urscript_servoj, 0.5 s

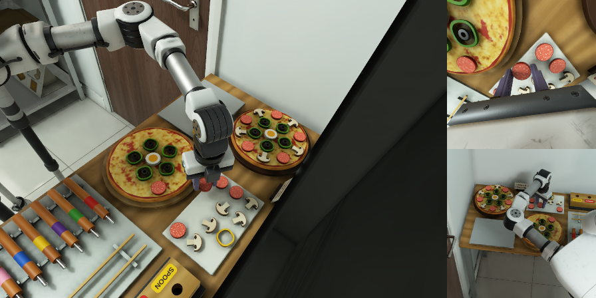R joints -17 99 93 88 81 87 8, 740 -257 61, -1 0 -100, 98 20 -1, 37. Torso joints 564. Base. Camera 669 -612 674, 17 59 -79, 98 -14 11
servoj([-0.2998, 1.7231, 1.6256, 1.5425, 1.4069, 1.5251, 0.1355])
rq_move(168)
set_torso([0.564])
set_base([0.000, 0.000, 0.0000])

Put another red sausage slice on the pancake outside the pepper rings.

servoj([-0.5582, 1.7547, 1.5910, 1.8196, 1.3895, 1.5094, 0.0517])
rq_move(170)
set_base([0.000, 0.000, 0.0001])
